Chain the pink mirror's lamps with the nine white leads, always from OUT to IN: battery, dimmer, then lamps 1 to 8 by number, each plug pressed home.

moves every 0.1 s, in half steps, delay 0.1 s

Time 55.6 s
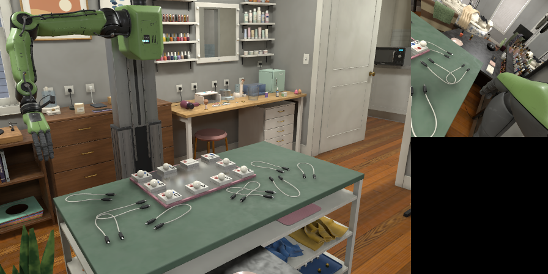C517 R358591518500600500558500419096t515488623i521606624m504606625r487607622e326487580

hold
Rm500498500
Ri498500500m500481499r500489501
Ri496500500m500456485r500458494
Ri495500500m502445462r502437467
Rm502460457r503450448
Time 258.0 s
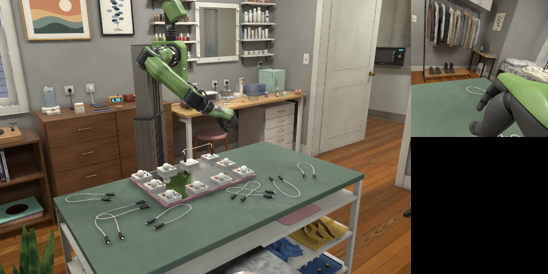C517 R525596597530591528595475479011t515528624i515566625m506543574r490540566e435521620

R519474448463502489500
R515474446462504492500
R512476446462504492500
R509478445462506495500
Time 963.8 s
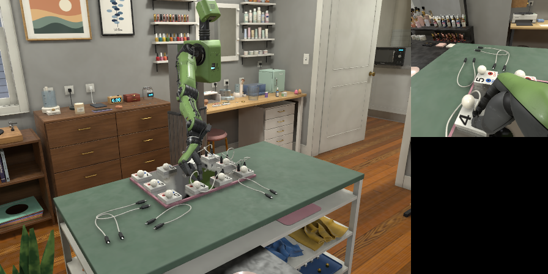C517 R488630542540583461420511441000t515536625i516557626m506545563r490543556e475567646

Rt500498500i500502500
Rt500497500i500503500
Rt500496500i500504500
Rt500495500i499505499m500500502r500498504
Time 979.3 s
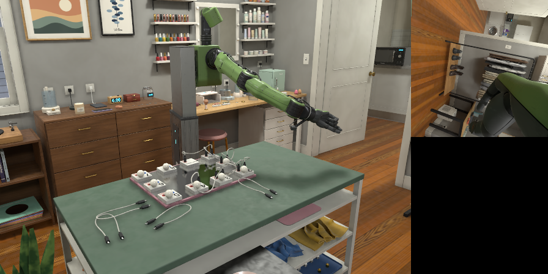C517 R650602608577544453552500585012t515528625i515566625m506543574r490540566e552552654

B500500589
B500500587
B500500585
B500500582
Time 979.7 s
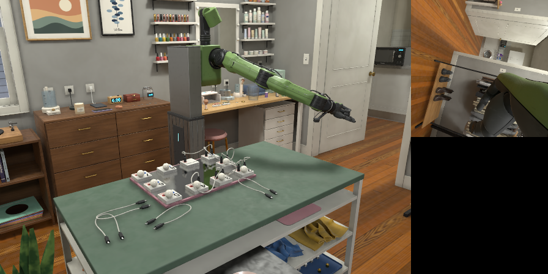C517 R684602654586544474529500596012t515528625i515566625m506543574r490540566e578552674

B500500579
B500500576
R499500498 B500500572
B500500568
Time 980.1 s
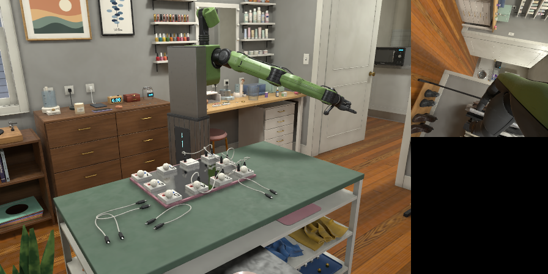C517 R703602702589544494506500600012t515528625i515566625m506543574r490540566e596552697

B500500564
B500500560
B500500555
R499498498 B500500550
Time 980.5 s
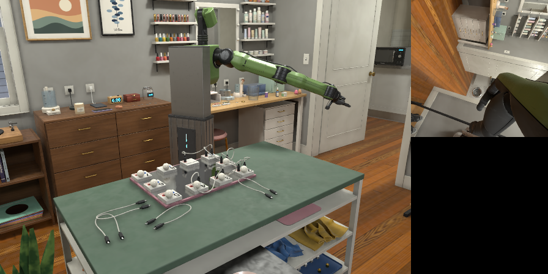C517 R711602742589544511488500599012t515528625i515566625m506543574r490540566e606552718

B500500544
B500500539
R499500498 B500500534
B500500529
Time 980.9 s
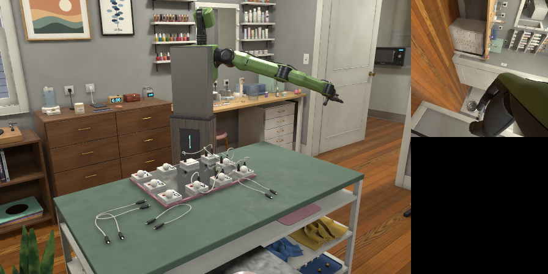C517 R712602771587544522475500597012t515528625i515566625m506543574r490540566e611552733

R499500498 B500500523
B500500516
R499500496 B500500510
hold
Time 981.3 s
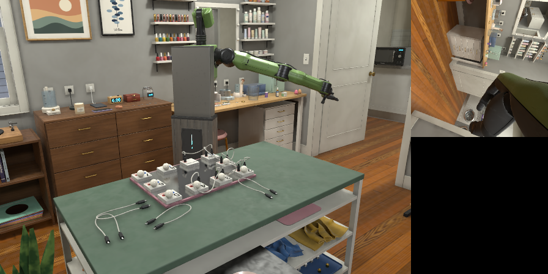C517 R711602787585544528468500595012t515528625i515566625m506543574r490540566e612552742

B496500497
R500498500 B489500488
B479500477
R498496491 B470501466
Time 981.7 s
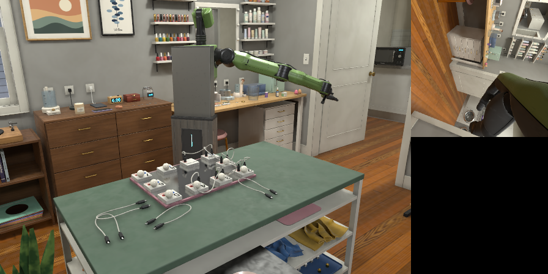C517 R710602785585544528469501595012t515528625i515566625m506543574r490540566e612552740

B461502456
R498498491 B453502448
B446503443
R497498497 B440503436
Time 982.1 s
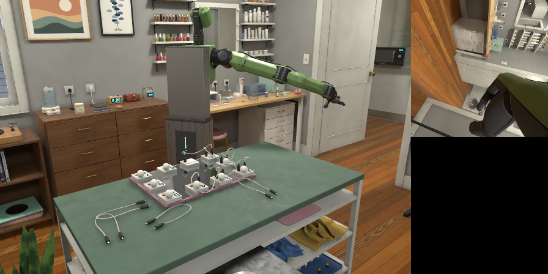C517 R706602744588544518480500598012t515528625i515566625m506543574r490540566e603552712

B435504429
B431505425
B428505421
R496496498 B427505421
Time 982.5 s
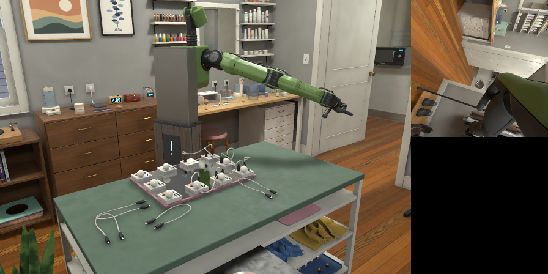C517 R688602676590544500500500600012t515528625i515566625m506543574r490540566e581552666

B426506420
R498498501 B426506419
B429505424
B432505428
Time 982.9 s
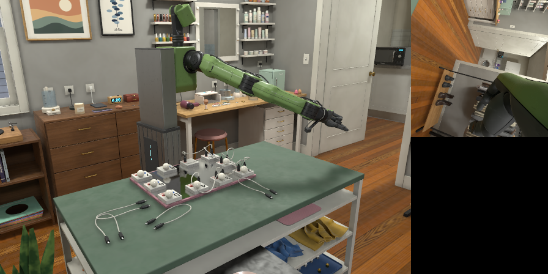C517 R650602604587544479523500597012t515528625i515566625m506543574r490540566e544552619

R502498506 B435505431
B441504437
R500498503 B448503445
R504500505 B455503452
